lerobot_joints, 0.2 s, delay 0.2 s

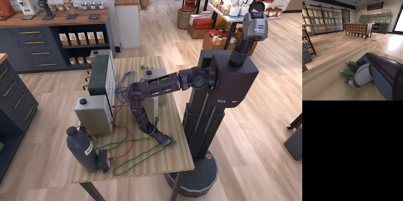R joints 23 78 -109 92 20 40 53, 126 -267 872, -36 55 -76, 82 57 3, 11, tips 14 23 105, 12 56 106, 6 37 62, -8 34 55, -18 33 50. Torso joints 834. Base. Camera 715 -347 1830, -70 -4 -71, -6 100 0
{"j1.pos": 23.1, "j2.pos": 77.6, "j3.pos": -109.2, "j4.pos": 91.9, "j5.pos": 19.9, "j6.pos": 39.9, "j7.pos": 53.3, "grip.pos": 13, "thumb_x.pos": 14.4, "thumb_y.pos": 23.4, "thumb_z.pos": 104.9, "index_x.pos": 12.4, "index_y.pos": 56.2, "index_z.pos": 105.9, "middle_x.pos": 5.6, "middle_y.pos": 36.8, "middle_z.pos": 62.2, "ring_x.pos": -8.5, "ring_y.pos": 33.9, "ring_z.pos": 55.3, "little_x.pos": -17.9, "little_y.pos": 32.7, "little_z.pos": 49.9, "t1.pos": 834.0, "forward.pos": 0.0, "left.pos": 0.0, "turn_left.pos": 0.0}

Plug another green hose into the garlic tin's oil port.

{"j1.pos": 22.8, "j2.pos": 77.3, "j3.pos": -109.1, "j4.pos": 91.6, "j5.pos": 20.3, "j6.pos": 39.9, "j7.pos": 52.9, "grip.pos": 0, "thumb_x.pos": 12.7, "thumb_y.pos": 27.5, "thumb_z.pos": 104.0, "index_x.pos": 13.0, "index_y.pos": 51.0, "index_z.pos": 104.9, "middle_x.pos": 5.6, "middle_y.pos": 36.8, "middle_z.pos": 62.3, "ring_x.pos": -8.5, "ring_y.pos": 34.3, "ring_z.pos": 55.1, "little_x.pos": -17.4, "little_y.pos": 33.0, "little_z.pos": 49.7, "t1.pos": 833.8, "forward.pos": 0.0, "left.pos": 0.1, "turn_left.pos": 0.0}
